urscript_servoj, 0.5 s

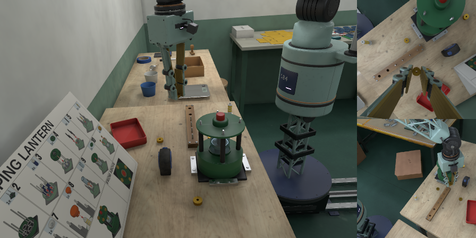R joints -18 41 94 1 46 -102, 815 251 189, -1 1 -100, 88 48 0, 24. Torso joints 233. Base. Camera 1050 998 525, -26 -83 -49, -94 33 -6
servoj([-0.3056, 0.7110, 1.6329, 0.0142, 0.8023, -1.7733])
rq_move(221)
set_torso([0.233])
set_base([0.000, 0.000, 0.0000])

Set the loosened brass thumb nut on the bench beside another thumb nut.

servoj([-0.2672, 0.8420, 1.6576, -0.0020, 0.6428, -1.4627])
rq_move(224)
set_base([0.000, 0.000, -0.0001])
